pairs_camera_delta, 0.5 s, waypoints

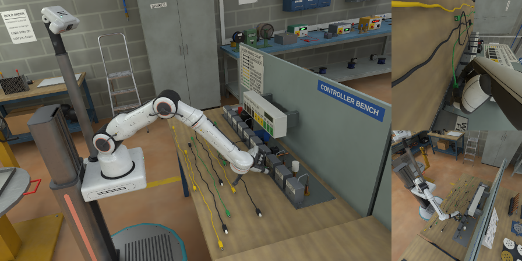R 373 199 1412, 83 39 41, -22 -44 87, 0, tips 25 51 154, 26 81 157, 9 64 89, -14 62 79, -32 59 72. Base. Camera 912, -11 -88 -47

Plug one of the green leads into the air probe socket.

position x=+4 y=-1 z=+1 rotation rx=+0.0 ry=+0.0 rz=-0.1 grip=-1 thumb thumb_x=+1 thumb_y=+8 thumb_z=-3 index index_x=+2 index_y=-8 index_z=-4 middle middle_x=+0 middle_y=+0 middle_z=+0 ring ring_x=+0 ring_y=+0 ring_z=+0 little little_x=+0 little_y=+0 little_z=+0 | base forward=+0 left=+0 turn_left=+0.0
